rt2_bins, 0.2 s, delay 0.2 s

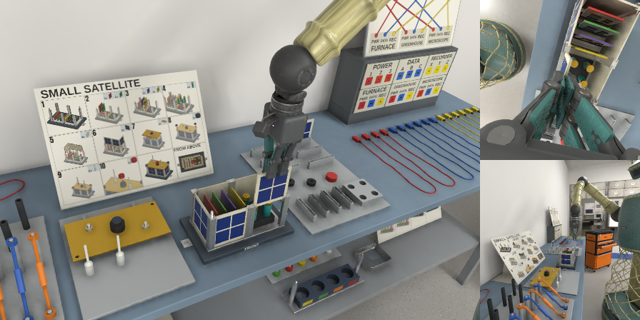R 626 -68 1009, 0 0 -100, 89 -46 0, 2. Camera 333 580 1518, 42 -70 -57, -82 -56 9

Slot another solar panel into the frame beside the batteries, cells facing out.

0 128 128 123 128 128 128 255
